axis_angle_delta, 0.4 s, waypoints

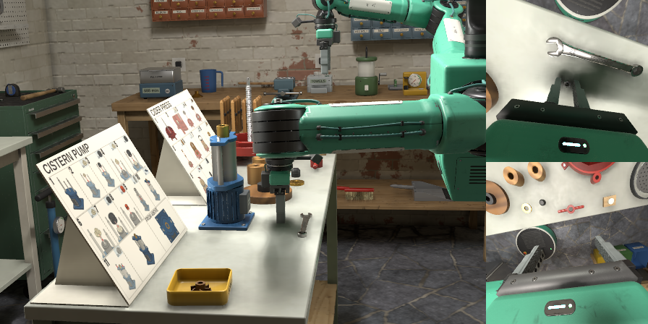R 431 -546 321, 0 0 -100, 0 -100 0, 110. L 511 -4 12, 0 0 -100, -11 99 0, 24. Base. Camera 294 1576 521, 19 -96 -23, -98 -18 -4

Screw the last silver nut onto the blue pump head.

right position: 0.0 0.0 0.0; rotation: -0.84 -0.52 0.17 0.1
left position: 0.0 0.0 0.0; rotation: 0.59 -0.39 0.70 0.2; gripper: 0.0
base: 0.0 0.0 0.0
